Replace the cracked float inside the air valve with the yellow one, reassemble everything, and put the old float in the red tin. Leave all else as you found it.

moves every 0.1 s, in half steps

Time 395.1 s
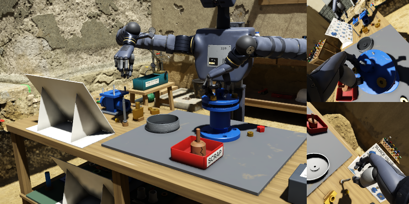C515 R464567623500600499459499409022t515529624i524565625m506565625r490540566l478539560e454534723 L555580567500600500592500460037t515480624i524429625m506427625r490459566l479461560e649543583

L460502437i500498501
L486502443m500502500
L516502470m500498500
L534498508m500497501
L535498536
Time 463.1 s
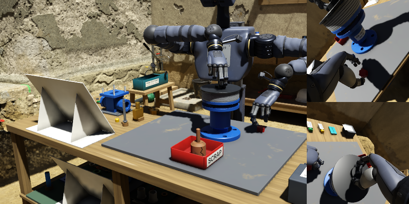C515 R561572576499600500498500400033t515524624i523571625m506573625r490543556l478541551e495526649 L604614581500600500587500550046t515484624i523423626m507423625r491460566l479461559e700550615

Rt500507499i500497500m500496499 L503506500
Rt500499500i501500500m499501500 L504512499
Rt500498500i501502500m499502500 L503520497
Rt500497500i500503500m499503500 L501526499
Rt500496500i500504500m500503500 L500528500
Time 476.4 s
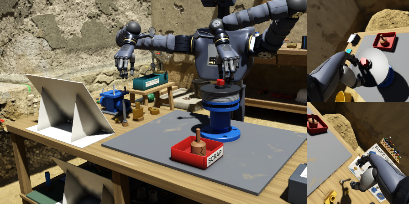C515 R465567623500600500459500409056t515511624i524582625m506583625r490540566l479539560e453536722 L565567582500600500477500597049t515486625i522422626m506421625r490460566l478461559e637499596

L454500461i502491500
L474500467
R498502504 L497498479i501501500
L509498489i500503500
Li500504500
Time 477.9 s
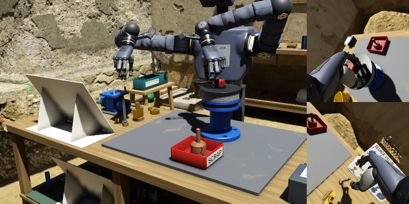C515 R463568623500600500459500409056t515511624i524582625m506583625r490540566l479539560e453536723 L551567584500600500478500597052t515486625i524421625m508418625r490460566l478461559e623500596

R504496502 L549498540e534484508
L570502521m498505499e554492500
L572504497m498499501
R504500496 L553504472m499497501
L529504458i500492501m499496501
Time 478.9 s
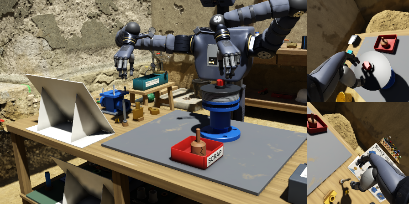C515 R464567624500600500459500409056t515511624i524582625m506583625r490540566l479539560e453536723 L565562580500600500477500597051t515486625i523419626m506421625r490460566l478461559e639499597

L459498467500496500500t500496500i500503500m500504500
L469514474500484500500i500505500e456502499
L488524489500470500500i500502500m500502500
L500526500499462501500t501492499i500505499m500503499r500499498l501500498
L503522503499464501500t500499500i500502500m500501500r500500501l500500501
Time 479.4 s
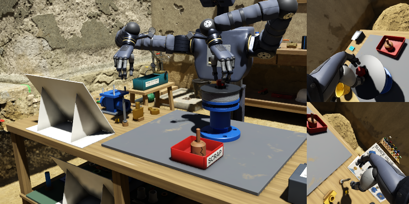C515 R464567624500600500459500409056t515511624i524582625m506583625r490540566l479539560e453536723 L560566576500600500456500590039t515479624i523424625m506425625r490460565l479460558e628500596

L501514501500478500500t500501500m501500500r500500501
Lm500499500r500500501
L500500500500498500500m500499500
Lt500495500i500505500m500504500
Lt500492500i500508500m500508500
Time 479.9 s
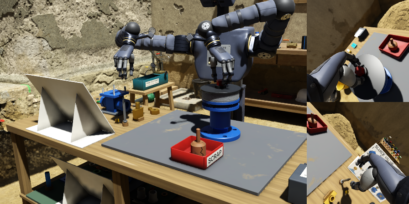C515 R464567624500600500459500409056t515511624i524582625m506583625r490540566l479539560e453536723 L560568576500600500450500586038t515480625i523427626m507427625r490460566l478461560e625501596

Lt500494499i500503499m500502499r500500499l501500499
Lt500497500i500503500m500502500r499500500
Lt500496500i500505500
Lt500497499i500502500m500502500r499500500
Lt501493498i500504499m500504499r500500497l500500498
Lt501492498
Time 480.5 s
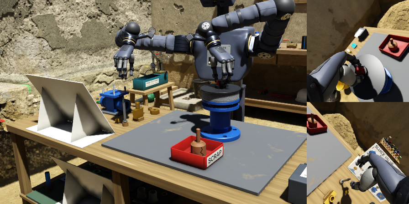C515 R464567624500600500459500409056t515511624i524582625m506583625r490540566l479539560e453536723 L560568576500600500450500586029t515474624i524432625m507430625r489460565l479460559e625501596

L500500500500508500500i499505499m500504499l501500497
L500500500500540500500t501494499i499504499r500500497
L501500499500576500500t500495499i500503499m500502499l501499498e568504492
L501498499501592501500r500500497l500500498
L500500500500596500500m500502500r500499498l500500498
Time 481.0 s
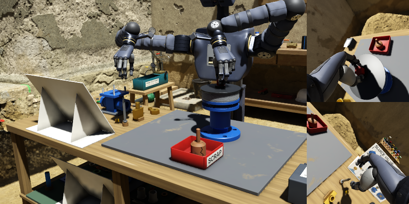C515 R464567624500600500459500409056t515511624i524582625m506583625r490540566l479539560e453536723 L560568576500600500495500600028t515474624i524432625m507431625r490460561l479460555e638502594

L500500500500596500500r500499498l500500498e592536492
L500500500500596500500
L500500500500596500500
L500500500501594501500e564548496
L500500500501590501500
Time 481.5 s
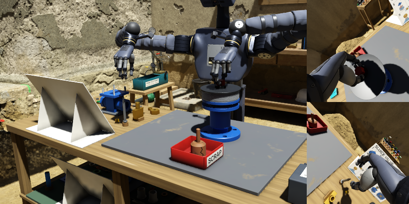C515 R464567623500600500459500409056t515511624i524582625m506583625r490540566l479539560e453536723 L560568576501600501575499566027t517474624i524433625m506431625r490459559l478460553e659514592

L500498500499586501500t498493499i499502500r500499499l500499499
L499498499499586501500t497492498m500503499e510564481
L499500496500588500500r500499498e492576473
L500500494501592499500t495492498i500502500r500499498l500499499
L499500496501596499500t493493498
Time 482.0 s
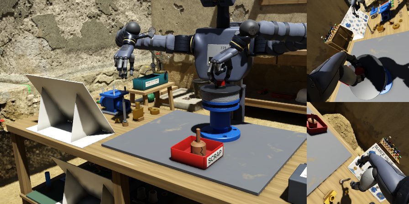C515 R464567624500600500459500409056t515511624i524582625m506583625r490540566l479539560e453536723 L560568576500600500599500490027t521474624i523433625m506432625r490458557l478459552e660530587

L497500497501572501500t491493498r500499499l500500499
L497500500501534501500
Lm500501499
hold
hold
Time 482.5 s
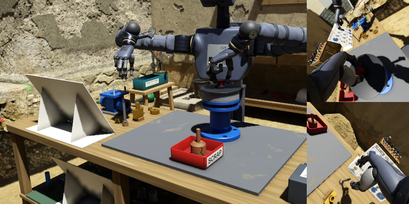C515 R464567624500600500459500409056t515511624i524582625m506583625r490540566l479539560e453536723 L560568576499600500591501459027t516474624i524433625m506432625r490457556l478459551e655534585

L496500501501520499500t496492498
L496500501500548497500
L496498501500564497500e440504487
L496500501501570499500
L497500503501554499500
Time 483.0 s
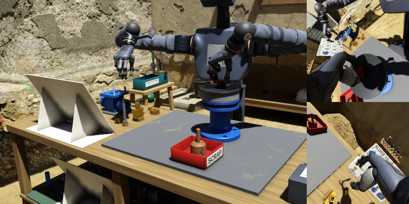C515 R464567623500600500459500409056t515511624i524582625m506583625r490540566l479539560e453536723 L560568575499600500567501425027t513474624i524432626m506433624r490457556l478459551e645535583

L498498504t499492498i500505498m500502500
L500498506499506499500
hold
Li499505499m500500501
L501498504501502499500t500496499i500502500m500500501
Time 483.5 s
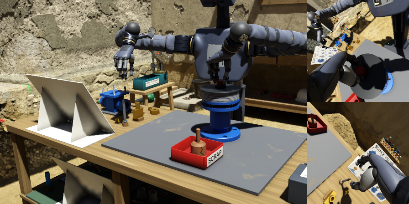C515 R464567623500600500459500409056t515511624i524582625m506583625r490540566l479539560e453536723 L560568575499600500558500419027t513474624i524432625m506434624r490457556l478459551e642536582

Lt500499500i500499500m500499500
Lt500501500i500498500m500498499
Lt500502500i500497500m500497499
Lt500502500i500497500
hold
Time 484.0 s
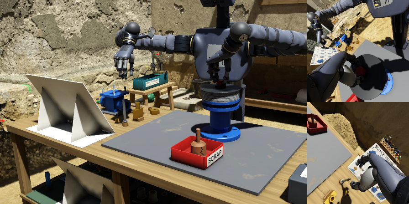C515 R464567624500600500459500409056t515511624i524582625m506583625r490540566l479539560e453536723 L560568576500600501558501418033t513478624i524429625m506431624r490457556l478459551e642536582

Lm500499500
hold
L500488500t501505500i500495500m500494501r500501502l500500501
L500468500t502501500i500498500m500497501r500503504l501503503e494478503
L511446498499492499500t502508500i500492500m500490501r500502506l501502505
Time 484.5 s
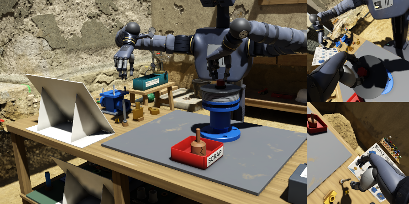C515 R464567623500600500459500409056t515511624i524582625m506583625r490540566l479539560e453536723 L560563576500600500558500419040t514481624i524425625m506426625r490459559l478460553e641534582

L529430493499478499500t501508500i500493500m500492500r500501504l501501503
L555432486500464500500i500493500l501500502
L583448479501458501500m500497500r500500502l500500502
L598468474501454501500e605494530
L602484473500452500500t501501500r500500502l500500502e604500536
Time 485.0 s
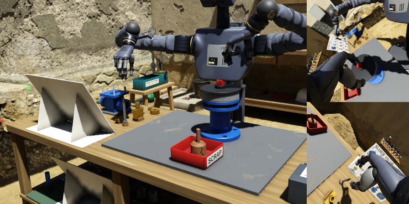C515 R464567623500600500459500409056t515511624i524582625m506583625r490540566l479539560e453536723 L579549571500600500584500445056t514488624i524418625m506418625r490460563l478461557e659529587

L603494475500454500500r500500502l501500502e601512541
L603498475500454500500r500500502e594516545
L589500477500458500500r500500502
L569500481499464499500l500500501
L540500488501476499500
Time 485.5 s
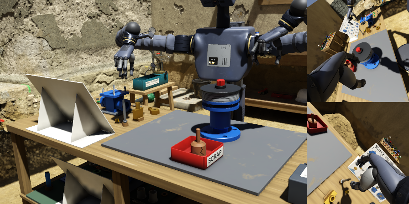C515 R464567624500600500459500409056t515511624i524582625m506583625r490540566l479539560e453536723 L603549565500600500598500481056t515489624i524418625m506418625r490460566l479461559e682533598

L514498495501490499500
hold
hold
hold
L501500501
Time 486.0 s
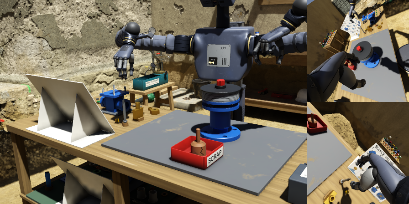C515 R464567624500600500459500409056t515511624i524582625m506583625r490540566l479539560e453536723 L604549564500600500599500483056t515489624i524418625m506418625r490460566l479461560e684533599

hold
hold
hold
hold
hold
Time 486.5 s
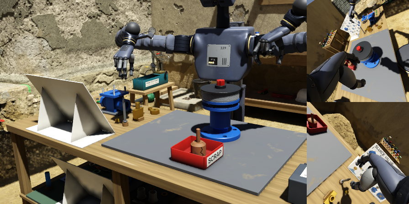C515 R464567624500600500459500409056t515511624i524582625m506583625r490540566l479539560e453536723 L604549565500600500599500483056t515489624i524418625m506418625r490460566l479461560e684533599

hold
hold
hold
hold
hold
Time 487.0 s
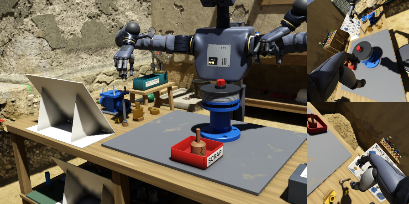C515 R464567624500600500459500409056t515511624i524582625m506583625r490540566l479539560e453536723 L604549565500600500599500483056t515489624i524418625m506418625r490460566l479461560e684533599

done
